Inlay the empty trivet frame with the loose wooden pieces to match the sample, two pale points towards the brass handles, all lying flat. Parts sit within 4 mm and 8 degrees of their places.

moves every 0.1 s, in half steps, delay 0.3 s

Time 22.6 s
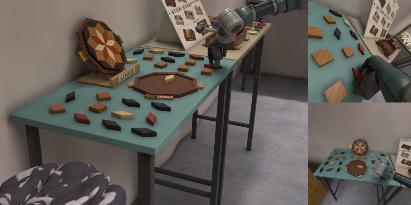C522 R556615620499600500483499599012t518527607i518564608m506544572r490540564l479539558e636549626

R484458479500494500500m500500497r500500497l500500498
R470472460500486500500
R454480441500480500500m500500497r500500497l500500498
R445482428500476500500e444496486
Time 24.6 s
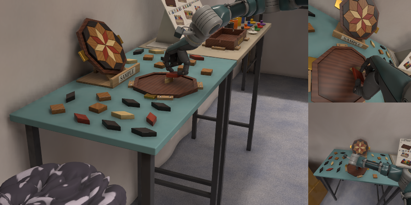C522 R518607572498600498431500572012t518528607i518564608m506545562r489542556l478542551e600549609

R503512499
R503516499
R500516500
R498510499
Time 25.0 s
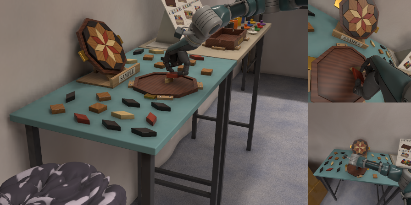C522 R518608572499600498431500572012t518528607i518564608m506545562r489542556l478542551e600550609

R499506497502502501500
R502504497508502507500
R503504495515500514500
R504506493518498517500
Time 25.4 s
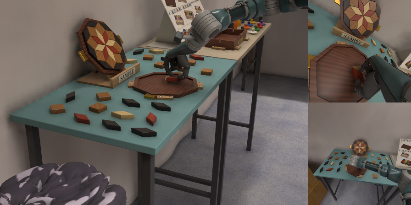C522 R518611573498600499432499573012t518528607i518564608m506545562r489542556l478542551e600551609

R503506495518500517500
hold
R500500496505500503500
hold
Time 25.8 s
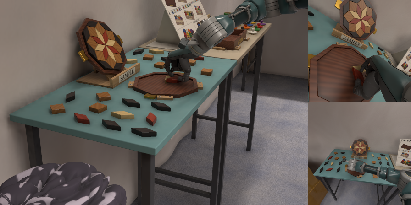C522 R518612573487599510432484572012t518528607i518564608m506545562r489542556l478542551e600553608

hold
R503498499t499503499i501494498r500501500
R503496499t499501499i500498499r500501500
R501494498t500499500i500501500r500499500
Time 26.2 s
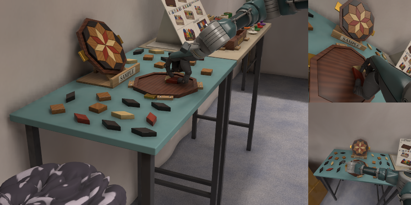C522 R518612572486598512433482572012t518528607i518564608m506545562r489542556l478542551e600554608

R499490497t500498500r500499500
R499480497t500497500i500502500
R502472501500498500500t499494500i499507500m500499504r500499502l500499502
R506476517498492499500t499490501i499511499m500499506r500499506l500499503e520478521
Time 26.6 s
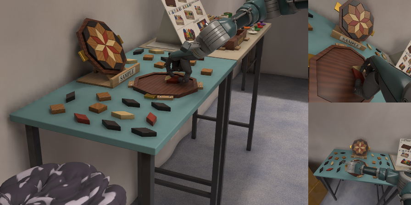C522 R518611573486598512433482572013t517527607i518565608m506545562r490542556l478542551e600553608

R511484537498484496500t498491502i498512501m500500507l501497504e540474535
R515490557495474493500t499494501m500500506l501499505
R517494570495468493500m500500506r500500502
R518498576495466493500t500499500r500500502l500501503
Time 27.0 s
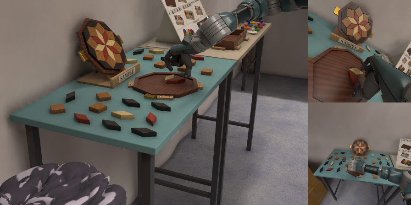C522 R519607576487599510428483568028t516517608i516576608m506544568r490541561l478540554e604549612

R518502576495466493500r500500502l500500502
R518506576496466491500r500500502e566480529
R517510575496466491500r500500502e554478522
R517512570498468492500
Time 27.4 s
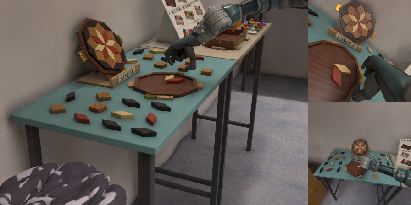C522 R522607592491600504413490549032t516515608i515579609m506544574r490541564l478540559e619546621

R516514565500470493500
R512516551499476495500
R508514537500482496500
R506508517
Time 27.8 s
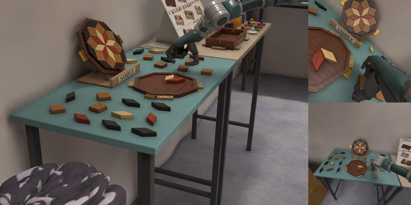C522 R526610607497600501404497527032t516515608i515579609m506544574r490541566l478539559e629542624

hold
R502500497500500500500
hold
hold
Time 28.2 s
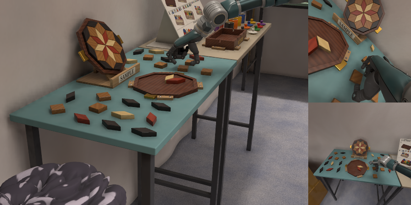C522 R527612612499600501402499520032t516515608i515579609m506544574r490541566l478539559e630542625

R501506498t500502498i500497498
R503514499t501505498i501495498
R504516498
R502510497t501505500i501495500
Rt500504500i500495500
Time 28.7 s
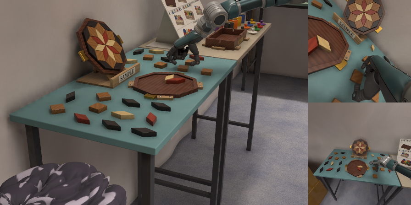C522 R527613613499600501402499520029t516517607i516577608m506544574r490541566l478539559e630543625

R501500498t500503500i500495500
Rt500502500i500495500
Ri500495500
Rt500499499i500499499
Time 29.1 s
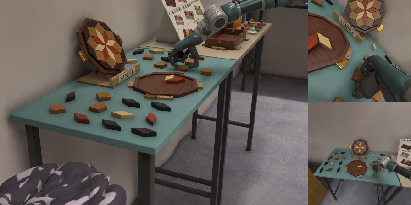C522 R527615613499600501402499520020t516522607i517570607m506544574r490541566l478539559e630544625

Rt500502498i501497498m500500498r500500498l501500499
Rt500505498i501495498m500500497r500500497l501500497
R500496496m500500497
R500476496t500506499i501493498m500500497r500500497l501500497
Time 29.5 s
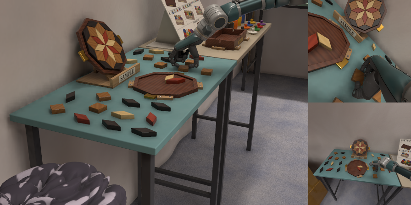C522 R527615613499600501402499520021t517521606i517569607m506544573r490541565l478539559e630544625

R500456493500498500500m500500497r500500497
R496452475500496500500m500500497l501501498
R493464449500492500500m500500497r500500497l500500498e489482498
R486476420498488499500e472490493
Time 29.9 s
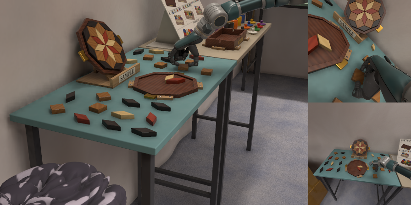C522 R527611612499600501402499519020t517522607i517570608m506544569r490540561l479539555e631542625

R486484401498486499500m500500497r500501497l500500498e468496491
R486494397498484499500e463502488
R486500406498486499500m500500497r500501498e461502487
R488508426498488499500m500501498r500501499l500501499
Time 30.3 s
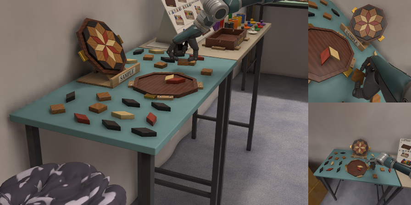C522 R525605598500600500401500512020t517522607i517569608m506544566r490541558l479540553e626540624

R492512447498492499500
R498508471
R500504488499498502500r499501499l500501499
R502500497
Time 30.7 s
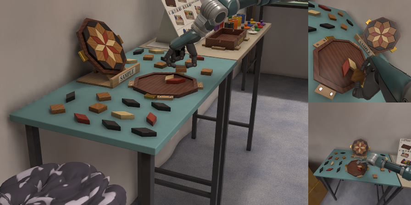C522 R522607581501600499400501503020t517522607i517569608m506545563r490542557l478541552e619541621

hold
R501500498
R501512498500502500500
R501522498
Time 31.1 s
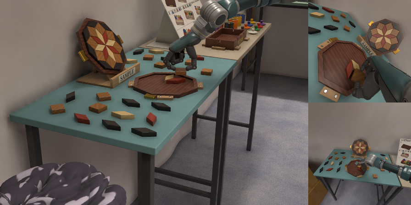C522 R522607581500600498400500502020t517522607i517569608m506545563r490543556l478542551e619542621

R499520497499502502500
R497508498
R498504496500500507500
R501504498502500513500
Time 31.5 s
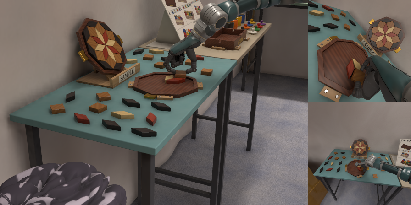C522 R522611581500600498400500503020t517522607i517569608m506545563r489543556l478542551e618543621

R504506498503500515500
R504504498501500514500
R504504498
R503502499501500503500
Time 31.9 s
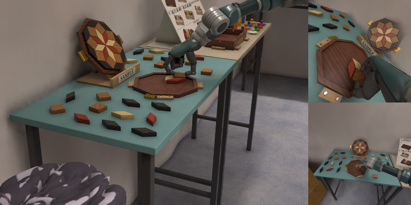C522 R521612581492600498400492503020t517522607i517569608m506545563r489543556l478542551e621546621

hold
hold
Rt500504498i501494498
R501500498t500501499i500498499
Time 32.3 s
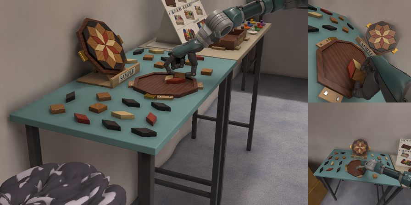C522 R522612581488599498401488503020t517522607i517570608m506545563r489543556l478542551e622547622

R501498498t500499500i500501500
R501492498t500498500i500501500
R502480497t499497500i500502500
R500470493t499497500i499504500m500499503r500499502l500499502
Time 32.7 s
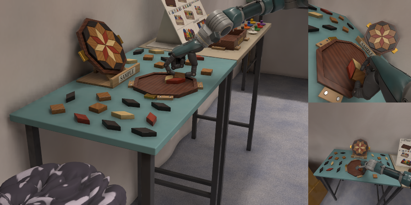C522 R522612581489599498401489503020t517522606i517570608m506545563r489543556l478542551e622547622

R487474474503492499500t499499500m500500506r500499504l500499503e478480494
R473484452504484498500m500500506r501497505l501497504
R458492429506476497500m500500506r500499506l501499505
R450494415508470498500m500499505r500500504
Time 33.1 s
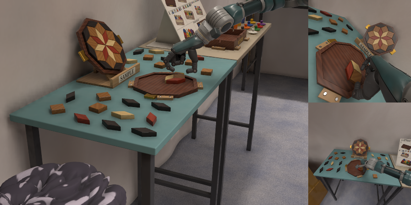C522 R520607578489599499401489500025t516519607i516574608m506544567r490541559l478541553e621544622

R448494407508466498500m500499504r500501503l500500503
R448496407508466498500r500500502e421490449
R448500407508468498500r500500502l500500502e420490442
R448502407509468501500m500500501e423496437
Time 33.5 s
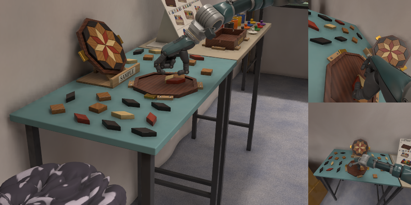C522 R510606561491600502403492477025t516519607i516574608m506544573r490541564l478539558e606543614

R448502407509468501500r500500501l501500501e430500434
R449502410509468501500e433502428
R449504410509468501500e439506425
R450508408508468502500e440514416
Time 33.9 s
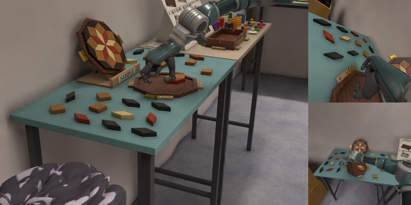C522 R500607544491599506410494458025t516519607i516574608m506543574r490541566l478539559e590541601

R450508408508466502500e446520410
R451510409508466502500e452524405
R453512414507470504500e458536401
R458514422507472504500e468546400
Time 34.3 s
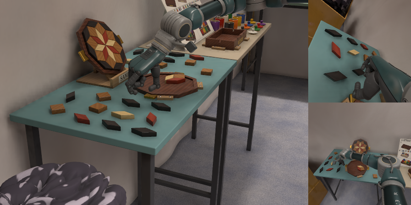C522 R489608525489599510422498437025t516519607i516574608m506543574r490541566l479539560e578543584

R466514439507478504500
R478512455505484503500
R488504477
hold
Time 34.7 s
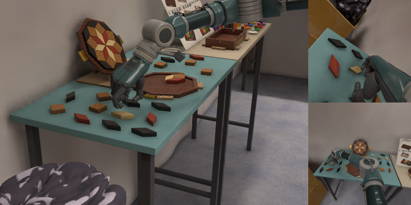C522 R480611509485598512437500423025t516519607i516574608m506543574r490541566l479539560e571551564

hold
hold
hold
hold
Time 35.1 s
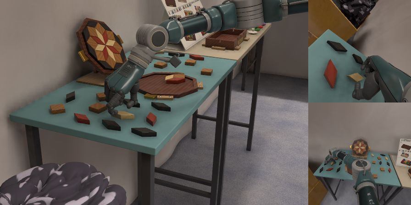C522 R478612506484598512439500421025t516519607i516574608m506543574r490541566l479539560e570552559

hold
R504498500
hold
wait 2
R501506503500498500500t501502500i501497500
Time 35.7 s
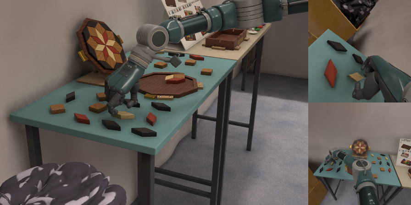C522 R478612506484598512439500421025t516519607i516574608m506543574r490541566l479539560e570551560

R500514504t501504500i501494500
R499516502
R501510498i500494500
Rt500503500i500495500
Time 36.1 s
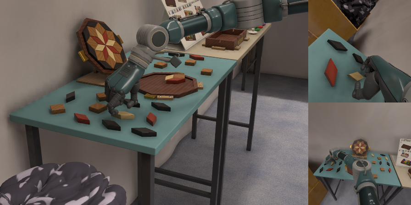C522 R478613507484598512440500420021t517521607i517572608m506543574r490541566l479539560e570553559

Ri500495500
Rt501503500i501494500
Rt501503500i501494500
Rt500501500i500499500
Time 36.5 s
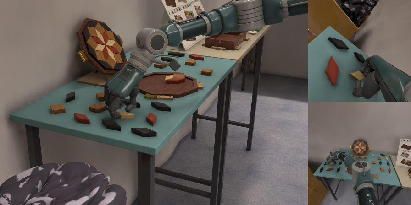C522 R478615507484598512440500420014t517525607i517565608m506543574r490541566l479539560e570553559

Rt500502499i501498498m500500499
Rt500504498i501495497m500500497r500500497l500500498
R503496499t500506497i501493496
R504476498m500500497r500500497l501500497
R506456501t500505497m500500497r500500497
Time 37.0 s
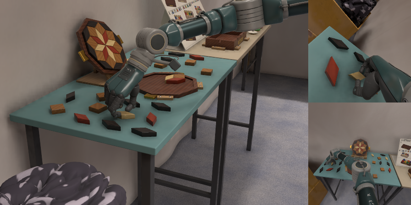C522 R478615507484598512440500420012t517527607i518563608m506544573r490541565l479539559e570553559

R517458522m500500497l501501497
R533472547500504500500m500500497r500500497
R549482570500506500500e532480600
R561482586500508500500m500500497r500501497l500500498
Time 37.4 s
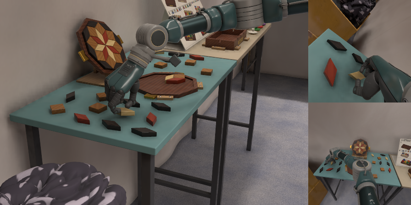C522 R478609507484598512440500420012t518527607i518564608m506544570r490540562l479539556e571550563

R567488595499508497500
R567492595499508497500m500500497r500501497l500500498
R567496592499506497500e561490589
R565496591501506498500
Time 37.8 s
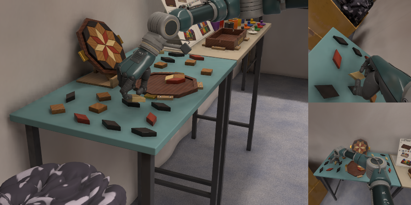C522 R488605523484598513436500423012t518527607i518564608m506544566r490541559l479540553e579546585

R565498591501508498500t499504497m500501498r499501499l500501499
R565500591499508497500
R561506586499508497500e571496560
R556508579501506498500
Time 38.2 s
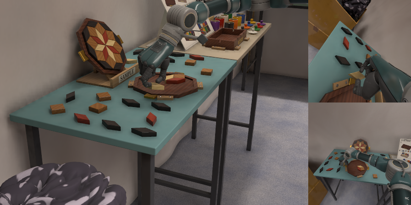C522 R502604543485598514432500426012t518527607i518564608m507544564r490542557l479540552e593544604

R544510560501504498500
R533510542501504498500
R517506522
hold
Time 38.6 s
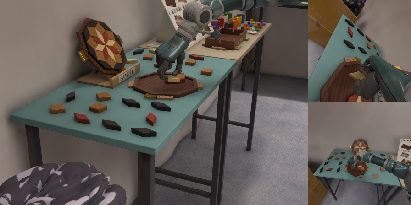C522 R514606562487598514429501430012t518527607i518564608m506545562r490542556l478541551e607544615

hold
hold
hold
hold
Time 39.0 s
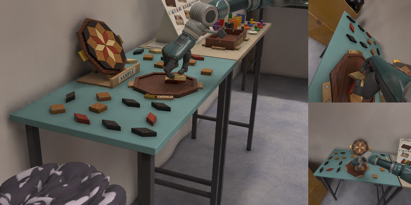C522 R517607566488598515428501431012t518527607i518564608m506545562r490542556l478541551e610544616

R500500496
hold
hold
hold
R502512497
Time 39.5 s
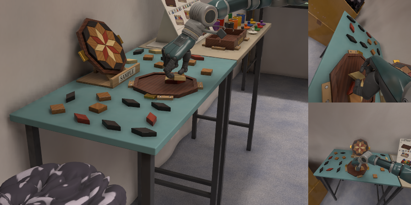C522 R517607566488598515428501431012t518527607i518564608m506545562r490542556l478541551e610544616

R502524497498502499500
R503522499
R501510503
R499504502506500494500
R499504497512500488500
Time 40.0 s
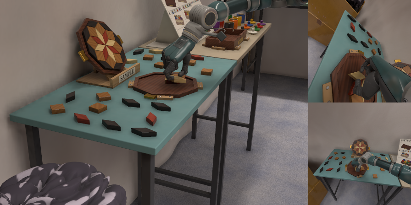C522 R517610566488598514427501431012t518527607i518564608m506545562r490542556l478541551e610546616

R499504495516500484500
R499504495515500486500
R499502497510500492500
R501500498
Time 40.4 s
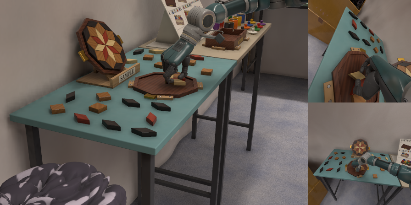C522 R517612566494598519427509432012t518527607i518564608m506545562r490542556l478541551e605545614

R503498499501500498500
hold
hold
Rt499503499i501494498l500501500
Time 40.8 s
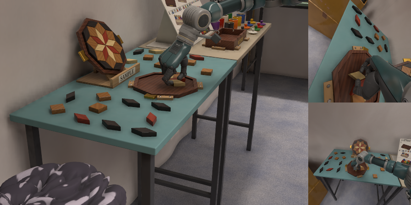C522 R517612566499597525428516433012t518527607i518564608m506545562r490542556l478541551e603544612

R500496496t499501499i500498499l500501500
R500494496t500499500i500501500l500499500
R501492498t500498500i500502500l500499500
R501482498t500497500i500502500
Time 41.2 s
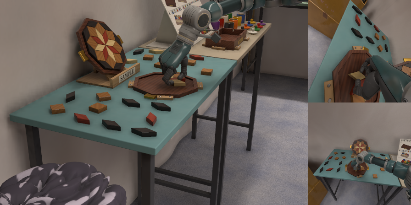C522 R517612566500597525428517432012t517527608i517564609m506545562r490542556l478542551e603544612

R502472501500502500500t499495500i499507500m500499504r500498502l501499502e501480503
R507476516497510501500t499491501i499511499m500498507r500498506l501499503
R513486538496518500500t498490502i498513501m500499509
R519492559493528500500t499493501l501499505
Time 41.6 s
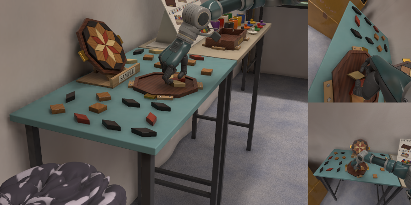C522 R517609566499597525428517432016t517525607i517566609m506545562r490542556l478541551e603542612

R520492572492534502500i499504501m500501504r500500502
R523494576492536502500m500501503r500500502l501500504
R523498576494536503500m500500502r500500502l500500502
R523502576494538503500r500500502l500500502e548498521
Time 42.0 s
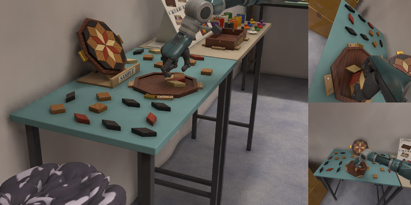C522 R520606578503598520417513446032t516514609i515579609m506543572r490540562l479539557e611541617

R525502577494538503500r500500502e549498519
R525502577494538503500e544500516
R525506577493536505500e546502516
R522504578493536505500
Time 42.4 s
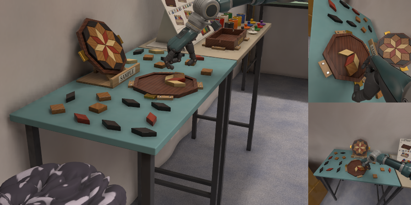C522 R524606592505599514406510467032t516514609i515579609m506543574r490540565l478539559e622541622

R525504577494538506500
R526508575494538506500
R526510575496536507500
R522510573497534505500
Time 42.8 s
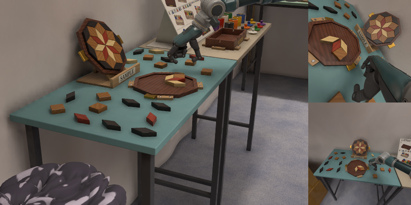C522 R528607609505600506400505493032t516514609i515579609m506543574r490540566l478539560e631541625

R520512565497532505500
R516514551497526505500
R514510536500518504500
R509504517501510503500
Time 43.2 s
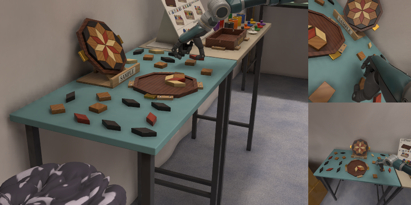C522 R533610625502600502402501519032t516514609i515579609m506543574r490540566l478539560e638543627

R502500504
hold
hold
R502506497t501503498i501497498
